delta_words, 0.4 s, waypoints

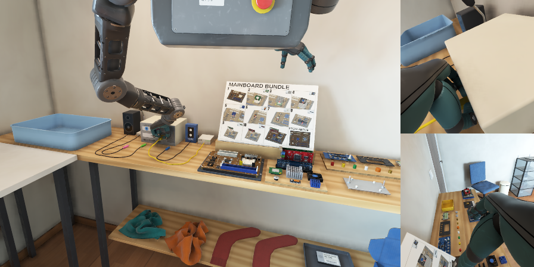R 375 23 980, 43 80 42, 74 -5 -68, 96, tips 15 -12 123, 21 106 124, 4 106 125, -13 107 122. L -191 402 1185, 5 97 25, 93 5 -37, 5, tips 18 -32 107, 18 -59 109, 6 -45 63, -10 -43 56. Camera 1257, 1 30 95, 100 -2 0

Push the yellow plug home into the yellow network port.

R right 0 L right 0 tipaway 0 open 6t500503499i499494499m500501508r500503508
